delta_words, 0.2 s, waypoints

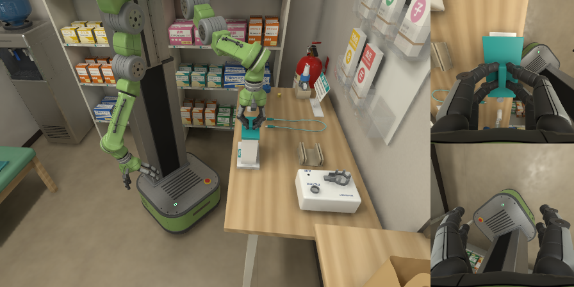R -364 904 786, 29 96 3, -95 29 -10, 126, tips 18 -74 147, 18 74 147, -18 74 147, -18 -74 147. L 117 576 769, 0 100 -1, -99 0 10, 8, tips 19 12 146, 18 -12 146, -18 -12 145, -18 12 145. Base. Camera 1508, -2 66 75, 100 3 0

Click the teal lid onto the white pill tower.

R right 0t500500500i500500500m500500500r500500500 L up 1 tipaway 0 close 8t500480489i500529483m500529484r500472484 B500500500
